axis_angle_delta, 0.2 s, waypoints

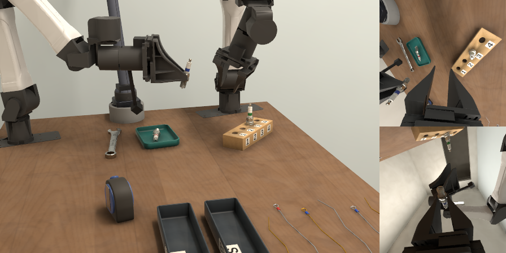R 271 75 971, 38 93 -3, -92 38 6, 18. L 277 193 939, -20 -34 -92, 62 68 -39, 34. Camera 1345 -323 1234, -88 34 -32, 37 93 -3

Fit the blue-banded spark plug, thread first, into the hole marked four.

right position: -0.5 2.9 -0.8; rotation: 0.98 -0.19 -0.08 5.2; gripper: 0.8
left position: 0.1 -0.6 2.2; rotation: -0.47 -0.76 -0.45 7.9
